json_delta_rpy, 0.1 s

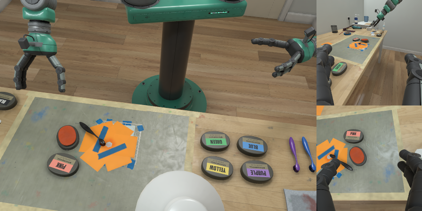R 611 -589 167, 63 -14 -76, -31 -95 -8, 108, tips 0 -63 147, 12 62 148, -12 62 148. L 626 104 214, 3 -100 -7, -100 -3 -1, 126, tips 0 75 145, 12 -74 147, -12 -74 147. Camera 1202 -379 747, -62 15 -77, 19 98 5

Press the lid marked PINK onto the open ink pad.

{"right": {"position": {"x": 16.1, "y": 5.8, "z": -9.0}, "rotation": {"roll": -1.4, "pitch": 0.6, "yaw": -0.8}, "grip": 0.89}, "left": {"position": {"x": 0.0, "y": 0.6, "z": 0.0}}}
